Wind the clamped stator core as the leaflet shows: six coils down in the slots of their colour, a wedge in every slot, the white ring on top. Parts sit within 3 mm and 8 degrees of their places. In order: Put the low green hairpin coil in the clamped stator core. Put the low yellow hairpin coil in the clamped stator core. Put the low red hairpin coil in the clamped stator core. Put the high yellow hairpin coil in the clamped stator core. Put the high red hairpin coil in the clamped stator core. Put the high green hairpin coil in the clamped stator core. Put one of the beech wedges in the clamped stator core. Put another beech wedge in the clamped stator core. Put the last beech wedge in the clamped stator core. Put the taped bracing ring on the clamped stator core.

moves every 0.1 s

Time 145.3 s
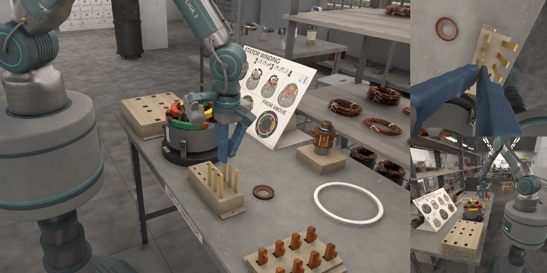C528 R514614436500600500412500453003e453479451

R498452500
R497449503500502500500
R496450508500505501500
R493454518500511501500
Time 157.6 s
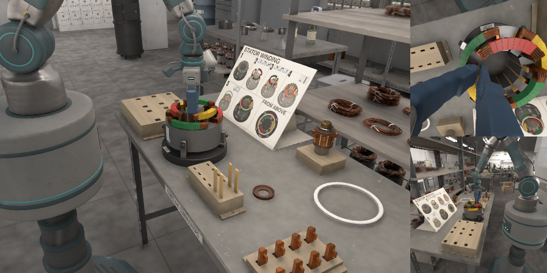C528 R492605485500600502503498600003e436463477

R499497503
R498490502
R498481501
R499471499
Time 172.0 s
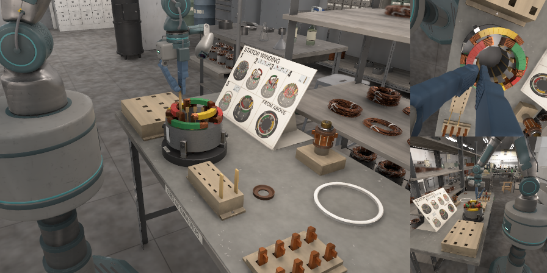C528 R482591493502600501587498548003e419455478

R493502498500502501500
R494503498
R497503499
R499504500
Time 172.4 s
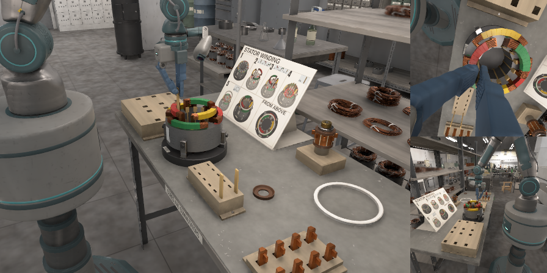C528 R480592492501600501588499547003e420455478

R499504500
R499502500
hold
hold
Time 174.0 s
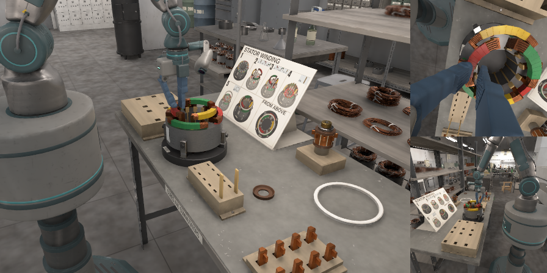C528 R481601493502600501588498547013e427458480

R500462497
R506463488
R513471477
R521481466
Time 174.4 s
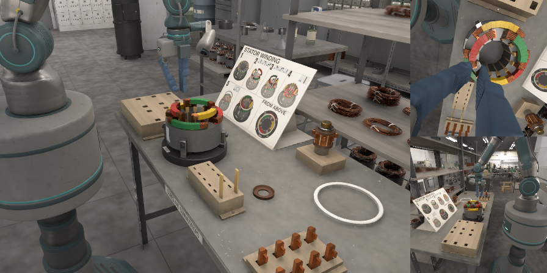C528 R484586488502600501588498547013e418454476

R525489459
R526496456
R526500456499500500500
R526503456
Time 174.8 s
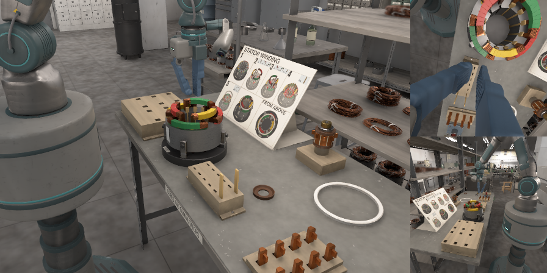C528 R495584469501600501588498547013e424456469

R526505456
R526508456
R525510456
R525513457
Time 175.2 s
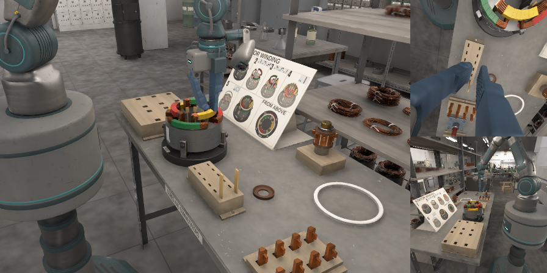C528 R507588450501600501588499547013e434462461

R525516458499499499500
R524520460
R522525462
R519533468
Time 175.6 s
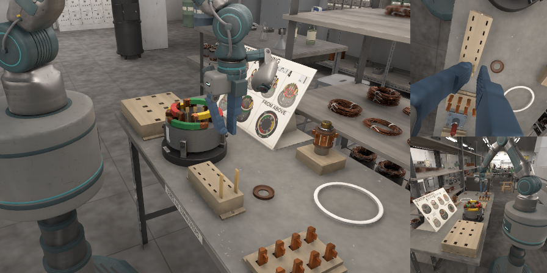C528 R517596432501600501588499548013e445472451

R515539474
R509542483
R503541492
R499534497
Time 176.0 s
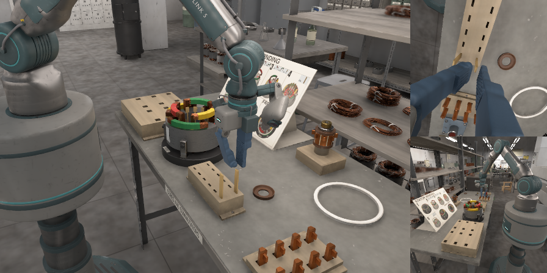C528 R522614424501600501588499548013e456484445

R497524499499500499500
R497512500
hold
R499499500
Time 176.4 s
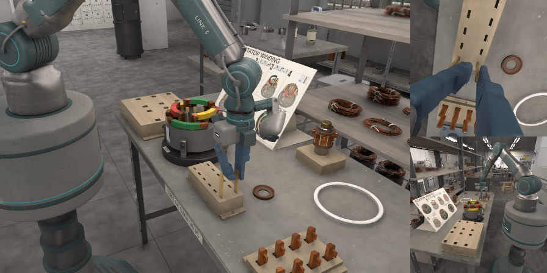C528 R522621423501600500588499548013e458487444

hold
R499499500500500500487
hold
hold
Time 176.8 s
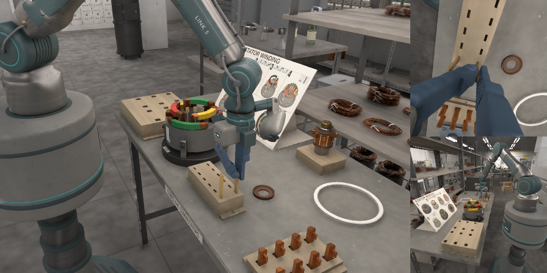C528 R522621423501600500588499548003e458487444

hold
R499496500
R499485500
R499472500
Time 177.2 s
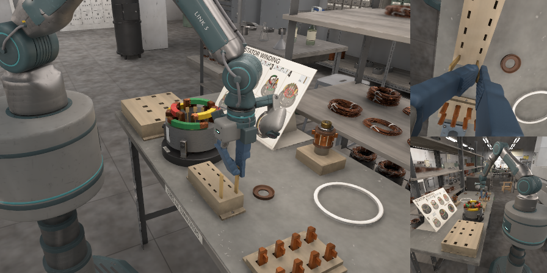C528 R522617423501600500588499548003e457486444

R498459500
R497451502
R493450510500502500500
R488454521500505500500
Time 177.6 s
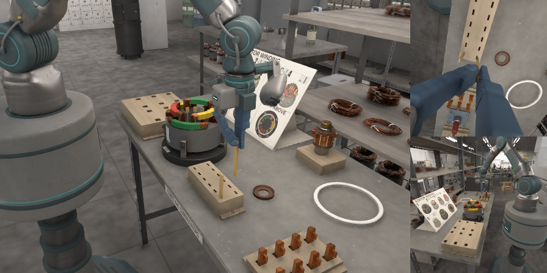C528 R520597426502600500589498546003e448475448

R482460531500506501500
R478465537501507501500
R476471540501508500500
R474474542501509500500
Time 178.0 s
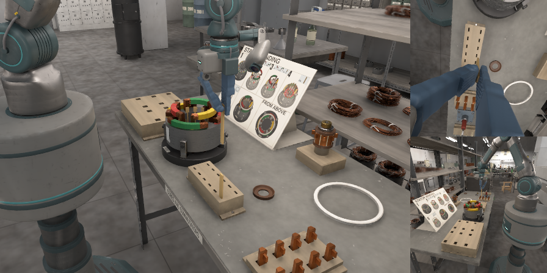C528 R511583443502600500593498535003e436464457

R473477544501509501500
R473478545501509501500
R473480545501509501500
R473481545501509500500
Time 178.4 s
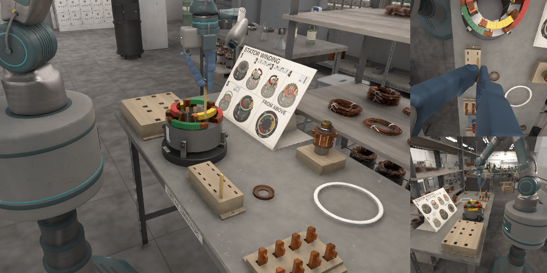C528 R500574462502600500597498522003e423456466

R473484546501509500500
R473486546501509501500
R473490547501509501500
R472495547501509500500
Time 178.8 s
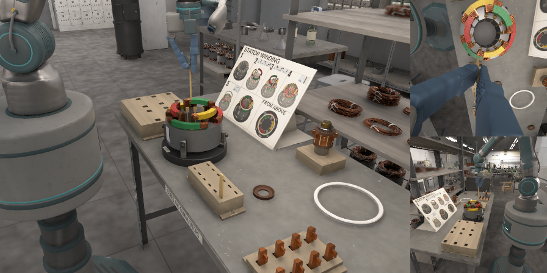C528 R490569483502600499600498509003e411451473

R473505544501509500500
R476516539501508500500
R484531528501505501500
R490541517501503501500
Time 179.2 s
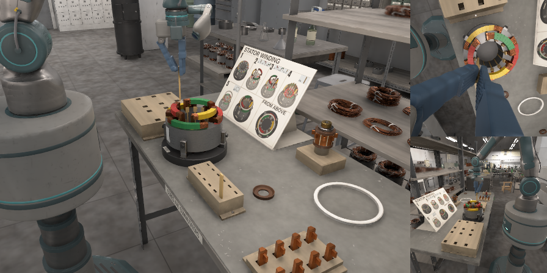C528 R481579498502600499600498499003e410451478

R495540508
R497531502
R498517499501500499500
hold
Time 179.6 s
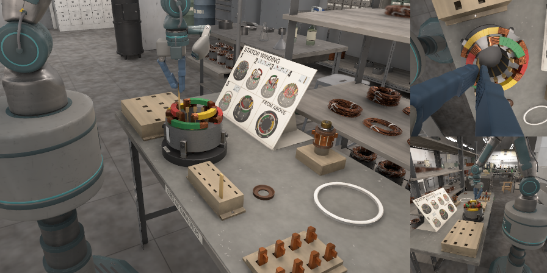C528 R481591499502600500600498498003e419455481

R498499500
hold
hold
hold
hold
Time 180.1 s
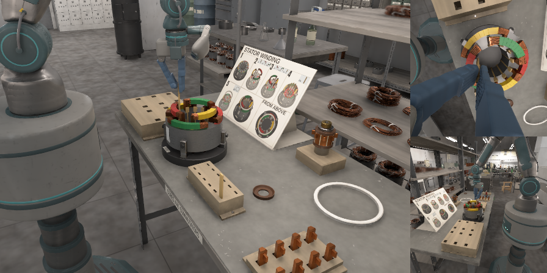C528 R481591499502600500600498498003e419455481

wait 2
R495501500500501500500
R493503500
R494503500499501500500
R497502501
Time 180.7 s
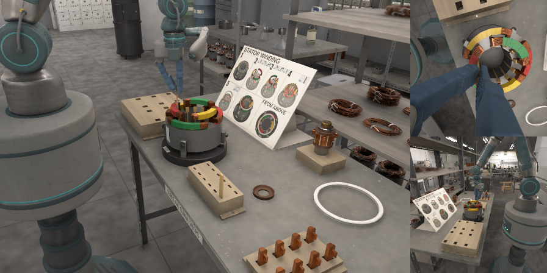C528 R479592499502600500600498496003e419455481

R499504501500500500500
R499505500
hold
hold
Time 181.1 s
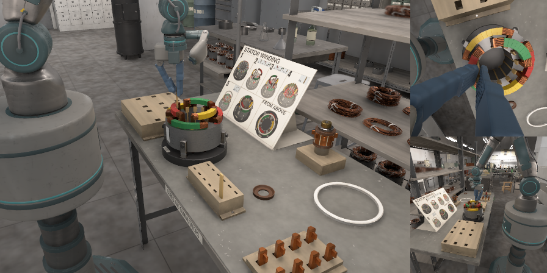C528 R479594499501600500600499497003e421456482

hold
hold
R499512500
R499525500
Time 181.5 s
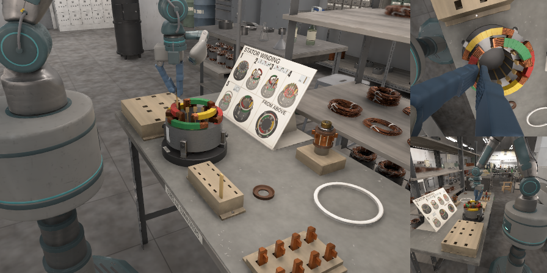C528 R479596499502600500600498496003e422456482

R499527500
R498519500
R498509499
hold
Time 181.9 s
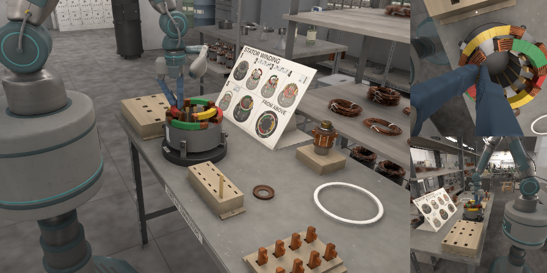C528 R479605499502600500600498497003e429460484

hold
hold
R500498500500500500514
R501497500500500500507
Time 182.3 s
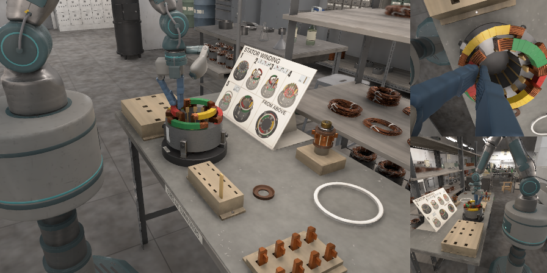C528 R479605499501600500600499497003e429460484

R501490500
R501481499
R501470494500499499500
R504463487500497500500
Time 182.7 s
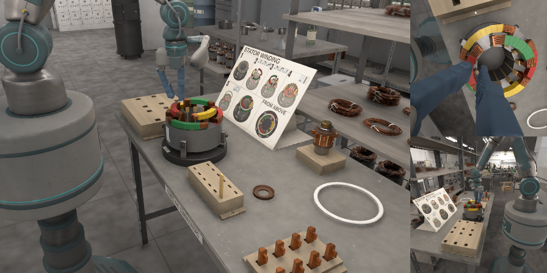C528 R481595497502600500600498498013e424457482

R509464474500495500500
R515472464500493500500
R518482457499492500500
R519490454499491500500
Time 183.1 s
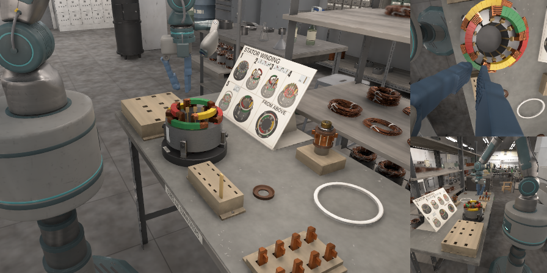C528 R487585481502600500600498509013e418454474

R519496452499491501500
R519500451499491500500
R520503452499491500500
R519506452499491500500
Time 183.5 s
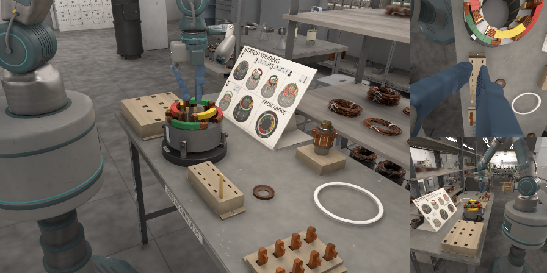C528 R496585460501600501598499522013e424456467

R519508452499491500500
R519510452499491499500
R519513453499491499500
R518516454499491499500
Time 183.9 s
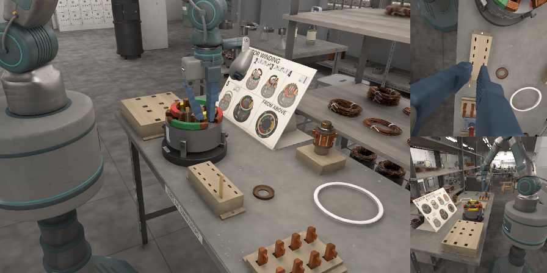C528 R504590440501600501594499535013e433462458

R518521455499491499500
R517525458499492499500
R515533463499493500500
R511539470499494500500
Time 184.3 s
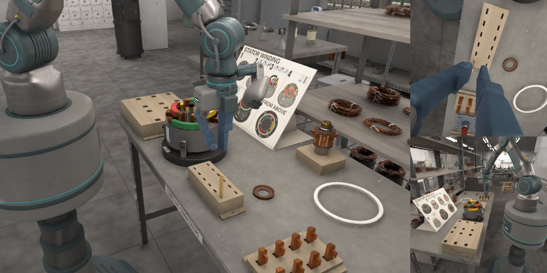C528 R511603422500600501589499546013e444471447

R506542481499496499500
R502541490
R499534496
R497525498
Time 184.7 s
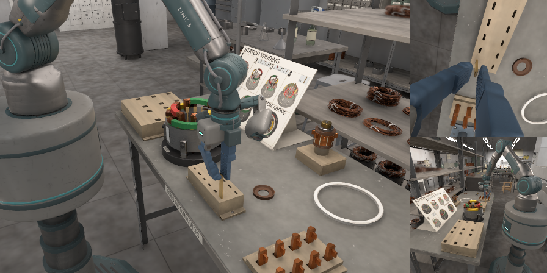C528 R512619418501600500588499548013e453482441

R497513499
hold
hold
hold
R499499500500500500487
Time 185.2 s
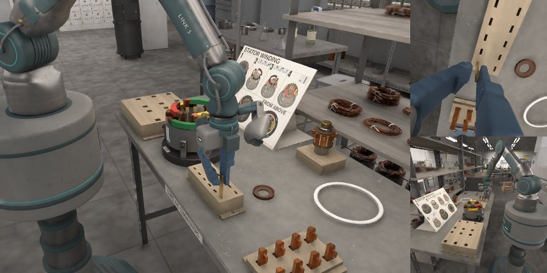C528 R512621418501600500588499548013e454483440

hold
hold
hold
hold
hold
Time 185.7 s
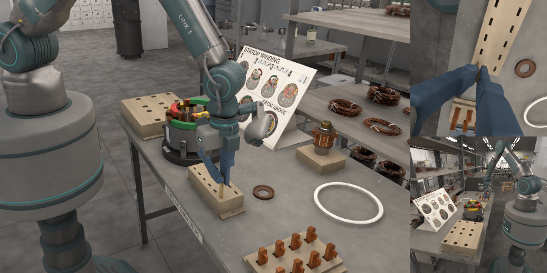C528 R512621418501600500588499548003e454484440

R499491500
R499479500
R499466500
R499455501
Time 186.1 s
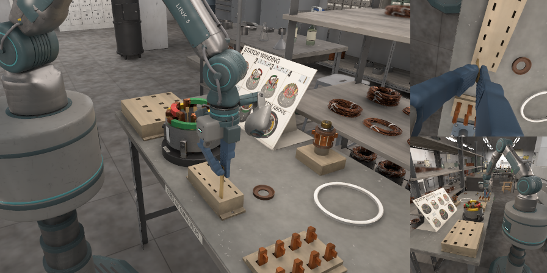C528 R512613418501600500588499548003e450479442

R497451506500502500500
R493454516500505500500
R488460527500509501500
R485466537500513501500
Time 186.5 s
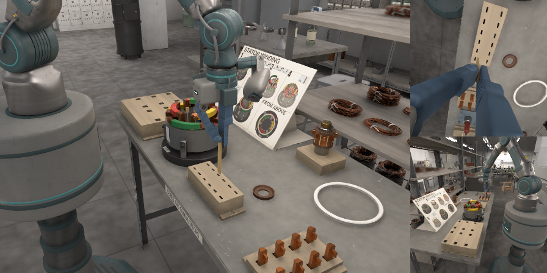C528 R510594425502600499591499541003e440468449

R483472542501515500500
R482476545501516500500
R481479547501516501500
R481481548501517501500
